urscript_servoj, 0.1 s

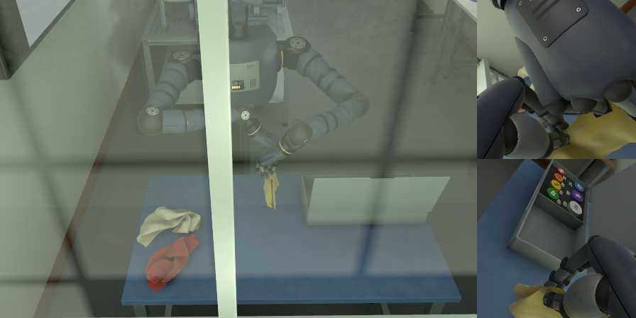R joints 84 30 -99 127 57 -53 39, 369 36 197, 0 0 -100, 38 92 0, 0, tips 14 37 125, 21 51 125, 8 51 126, -11 43 56, -22 42 51. L joints 71 28 -77 94 102 -71 -52, 455 -1 198, 0 0 -100, 39 92 0, 0, tips 15 -39 125, 21 -52 126, 7 -51 125, -10 -43 56, -22 -42 51. Torso joints 761. Base. Camera 1723 -409 1272, -78 18 -60, 24 97 -2
servoj([1.4712, 0.5242, -1.7205, 2.2103, 0.9957, -0.9259, 0.6742]) # right
rq_move(255) # right
set_thumb([0.014, 0.037, 0.125]) # right
set_index([0.021, 0.051, 0.125]) # right
set_middle([0.008, 0.051, 0.126]) # right
set_ring([-0.011, 0.043, 0.056]) # right
set_little([-0.022, 0.042, 0.051]) # right
servoj([1.2453, 0.4817, -1.3432, 1.6492, 1.7873, -1.2382, -0.9083]) # left
rq_move(255) # left
set_thumb([0.015, -0.039, 0.125]) # left
set_index([0.021, -0.052, 0.126]) # left
set_middle([0.007, -0.051, 0.125]) # left
set_ring([-0.010, -0.043, 0.056]) # left
set_little([-0.022, -0.042, 0.051]) # left
set_torso([0.761])
set_base([0.000, 0.000, 0.0000])

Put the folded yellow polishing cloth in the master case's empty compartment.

servoj([1.4684, 0.5261, -1.7197, 2.2152, 0.9886, -0.9275, 0.6812]) # right
set_thumb([0.019, 0.070, 0.110]) # right
set_index([0.020, 0.037, 0.119]) # right
set_middle([0.004, 0.037, 0.117]) # right
set_ring([-0.010, 0.043, 0.056]) # right
servoj([1.2460, 0.4805, -1.3438, 1.6512, 1.7856, -1.2374, -0.9051]) # left
set_thumb([0.018, -0.072, 0.111]) # left
set_index([0.019, -0.034, 0.118]) # left
set_middle([0.005, -0.037, 0.118]) # left
set_base([0.015, 0.001, 0.0904])
